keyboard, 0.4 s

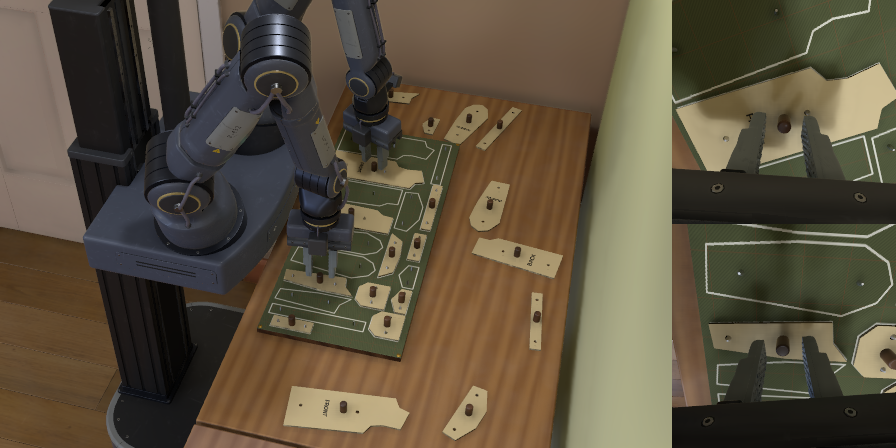R -21 1249 1213, 0 100 0, 99 0 -12, 30. L 84 1250 1525, 8 99 11, 78 1 -62, 30. Base. Camera 1294, 0 68 73, 100 0 0

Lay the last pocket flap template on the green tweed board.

R> d13 r39 s3 e2 L> d36 r27 w46 k2 e13 j1
